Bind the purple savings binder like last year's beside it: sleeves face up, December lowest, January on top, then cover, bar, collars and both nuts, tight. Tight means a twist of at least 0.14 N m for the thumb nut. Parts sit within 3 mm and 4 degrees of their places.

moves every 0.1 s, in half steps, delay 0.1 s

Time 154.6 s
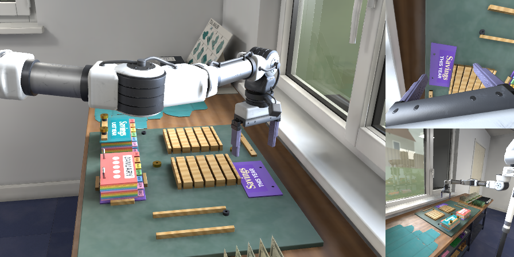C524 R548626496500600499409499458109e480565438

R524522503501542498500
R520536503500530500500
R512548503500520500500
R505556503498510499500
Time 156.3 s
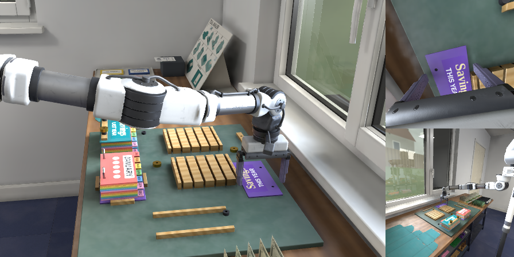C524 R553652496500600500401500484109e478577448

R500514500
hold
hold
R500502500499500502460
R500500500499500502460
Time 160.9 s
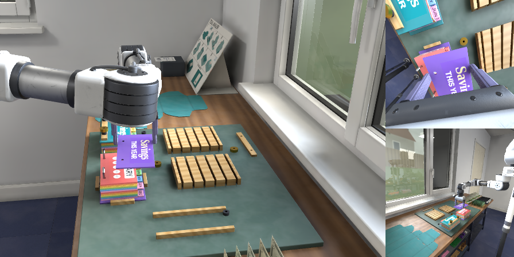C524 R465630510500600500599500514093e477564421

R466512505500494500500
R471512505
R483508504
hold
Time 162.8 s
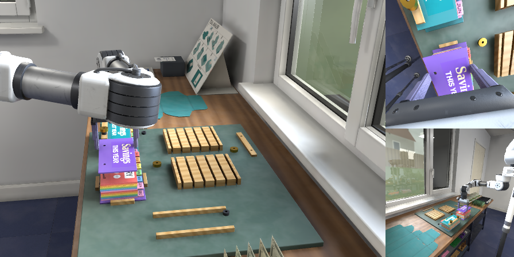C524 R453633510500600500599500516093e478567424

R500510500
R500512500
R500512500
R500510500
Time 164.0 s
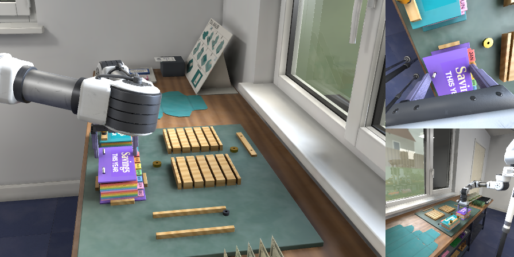C524 R453640511500600500599500516093e477571425

R500512500
R500512500
R500508500
R500500500
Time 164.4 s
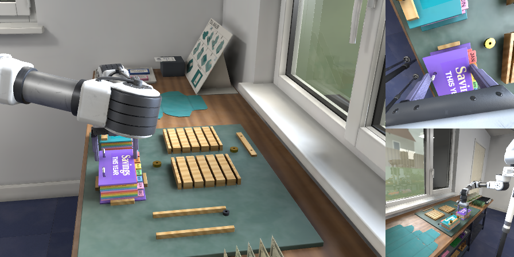C524 R453642511501600500599499516093e477571425

hold
hold
hold
hold
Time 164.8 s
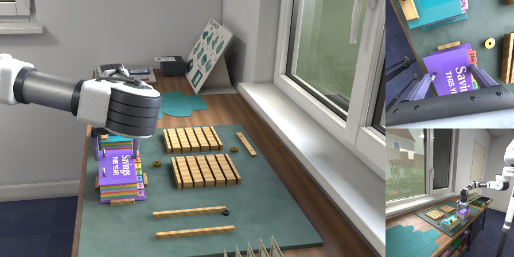C524 R453642511500600500599500516093e477571425

hold
R498500499500500500515
hold
hold
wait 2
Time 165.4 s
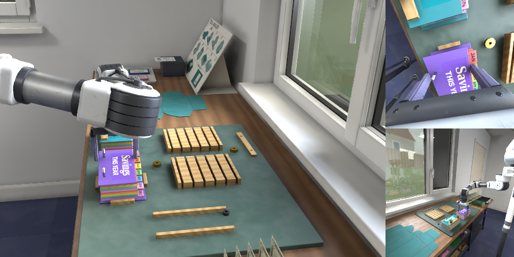C524 R453642510500600500599500517108e477571425

hold
R500492500
R500474500
R501454494
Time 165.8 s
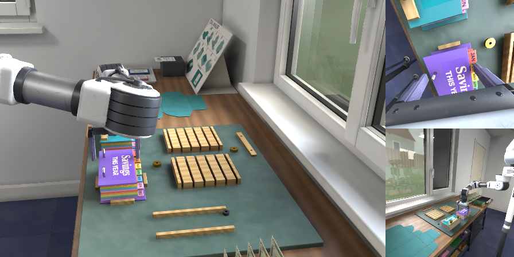C524 R453640510500600500599500516108e477570425

R504438482
R508438460
R511458436e480472426
R515478420e469478410
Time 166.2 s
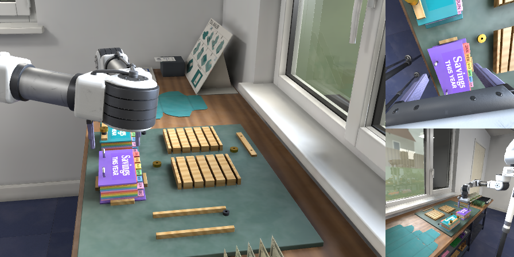C524 R454628504500600500599500516108e475564414

R514488417e461486407
R512490427e461490419
R510492447e469486440
R507496467
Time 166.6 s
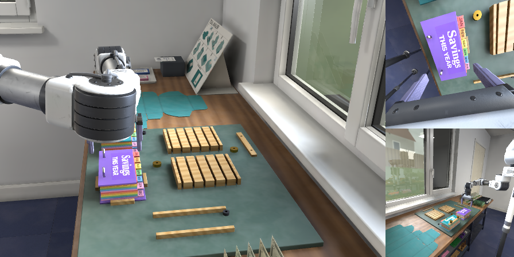C524 R457625488500600500599500516108e467561397

R502500485
hold
hold
hold
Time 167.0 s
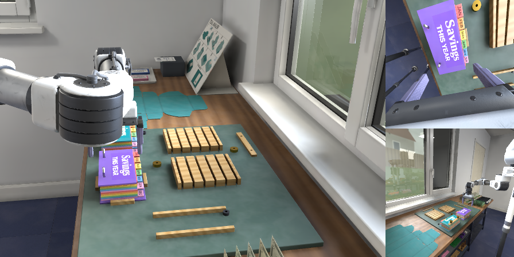C524 R457625485500600500599500516108e466561395

B500502500
B500505500
B501509500
B501514500
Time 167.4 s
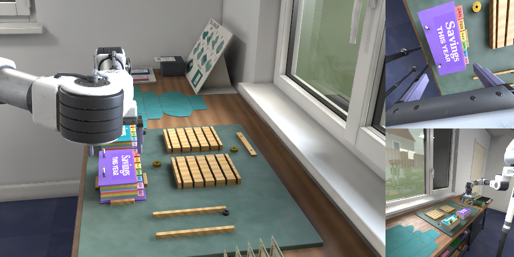C524 R457625487500600500599500516108e466561397

B501518500
B501522500
B502525499
B502528499
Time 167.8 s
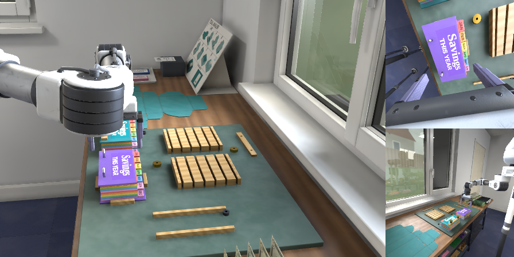C524 R456625496500600500599500516108e465561406

B502531500
B502535500
B503537500
B503539499
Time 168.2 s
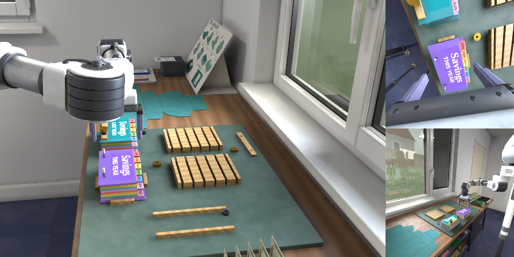C524 R455625510500600500599500516108e463561421

R500500500 B503541499
B503542500
B503543500
B503543499
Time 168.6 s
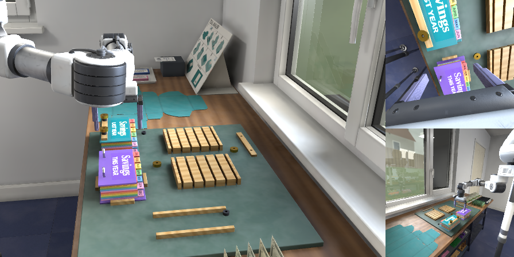C524 R453625529500600500599500516108e461561439

B503544499
B503543500
B502543500
B502541500
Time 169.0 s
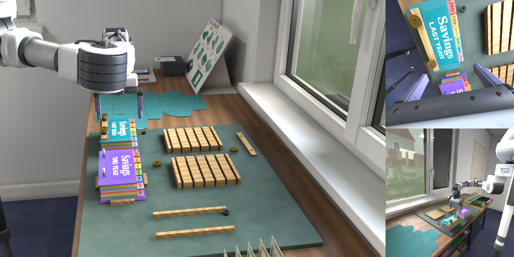C524 R451625548500600500599500516108e459561458

B503540499
B503538499
B502536500
B502533500
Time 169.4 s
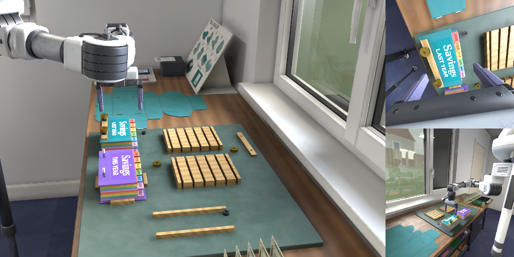C524 R449625564500600500599500516108e457561475

B502530500
B502526499
B502523500
B501519500
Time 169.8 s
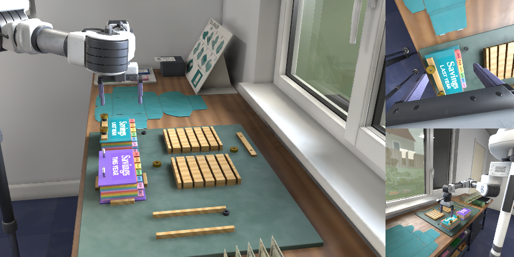C524 R448625576500600500599500516108e456561487

B501515500
B501511500
B501508500
hold
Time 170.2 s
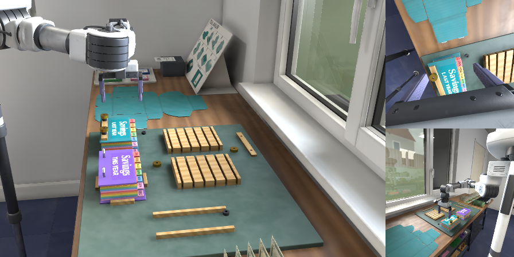C524 R447625581500600500599500516108e455561492

hold
hold
hold
hold
